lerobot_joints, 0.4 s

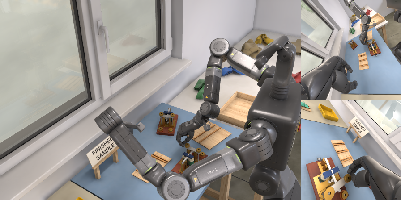R joints 109 12 -131 124 37 -54 112, 371 9 99, 1 1 -100, 90 44 1, 0, tips 6 54 117, 23 60 123, 7 60 126, -10 43 56, -22 42 51. L joints 67 53 -21 78 97 -114 -49, 450 380 344, 0 -1 -100, -26 97 -1, 17, tips 15 -24 124, 15 -69 126, 7 -43 74, -10 -40 66, -21 -40 59. Torso joints 370. Base. Camera -118 1156 1167, 43 -72 -54, -87 -49 -4
{"right_j1.pos": 108.9, "right_j2.pos": 12.3, "right_j3.pos": -131.3, "right_j4.pos": 123.7, "right_j5.pos": 36.6, "right_j6.pos": -53.6, "right_j7.pos": 112.0, "right_grip.pos": 0, "right_thumb_x.pos": 6.4, "right_thumb_y.pos": 53.9, "right_thumb_z.pos": 117.2, "right_index_x.pos": 22.8, "right_index_y.pos": 60.0, "right_index_z.pos": 122.8, "right_middle_x.pos": 6.6, "right_middle_y.pos": 59.6, "right_middle_z.pos": 126.3, "right_ring_x.pos": -9.7, "right_ring_y.pos": 43.1, "right_ring_z.pos": 55.7, "right_little_x.pos": -22.0, "right_little_y.pos": 41.7, "right_little_z.pos": 50.9, "left_j1.pos": 67.4, "left_j2.pos": 53.0, "left_j3.pos": -20.6, "left_j4.pos": 78.0, "left_j5.pos": 97.1, "left_j6.pos": -114.1, "left_j7.pos": -49.2, "left_grip.pos": 17, "left_thumb_x.pos": 15.3, "left_thumb_y.pos": -24.3, "left_thumb_z.pos": 124.4, "left_index_x.pos": 15.2, "left_index_y.pos": -68.7, "left_index_z.pos": 125.7, "left_middle_x.pos": 6.5, "left_middle_y.pos": -43.1, "left_middle_z.pos": 74.1, "left_ring_x.pos": -9.7, "left_ring_y.pos": -40.1, "left_ring_z.pos": 65.8, "left_little_x.pos": -21.0, "left_little_y.pos": -39.5, "left_little_z.pos": 59.0, "t1.pos": 369.6, "forward.pos": 0.0, "left.pos": 0.0, "turn_left.pos": 0.0}

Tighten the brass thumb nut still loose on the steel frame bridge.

{"right_j1.pos": 102.2, "right_j2.pos": 13.0, "right_j3.pos": -123.7, "right_j4.pos": 124.2, "right_j5.pos": 41.5, "right_j6.pos": -67.5, "right_j7.pos": 114.4, "right_grip.pos": 0, "right_thumb_x.pos": 16.6, "right_thumb_y.pos": 55.9, "right_thumb_z.pos": 115.5, "right_index_x.pos": 22.8, "right_index_y.pos": 58.4, "right_index_z.pos": 123.1, "right_middle_x.pos": 6.0, "right_middle_y.pos": 48.0, "right_middle_z.pos": 121.8, "right_ring_x.pos": -9.8, "right_ring_y.pos": 43.3, "right_ring_z.pos": 55.6, "right_little_x.pos": -21.4, "right_little_y.pos": 40.9, "right_little_z.pos": 51.5, "left_j1.pos": 67.3, "left_j2.pos": 53.2, "left_j3.pos": -20.4, "left_j4.pos": 78.2, "left_j5.pos": 97.2, "left_j6.pos": -114.2, "left_j7.pos": -49.1, "left_grip.pos": 18, "left_thumb_x.pos": 15.4, "left_thumb_y.pos": -24.1, "left_thumb_z.pos": 124.4, "left_index_x.pos": 15.2, "left_index_y.pos": -68.4, "left_index_z.pos": 125.6, "left_middle_x.pos": 6.5, "left_middle_y.pos": -43.3, "left_middle_z.pos": 73.5, "left_ring_x.pos": -9.8, "left_ring_y.pos": -40.3, "left_ring_z.pos": 65.4, "left_little_x.pos": -20.7, "left_little_y.pos": -39.5, "left_little_z.pos": 59.1, "t1.pos": 368.9, "forward.pos": 0.0, "left.pos": 0.1, "turn_left.pos": 0.0}
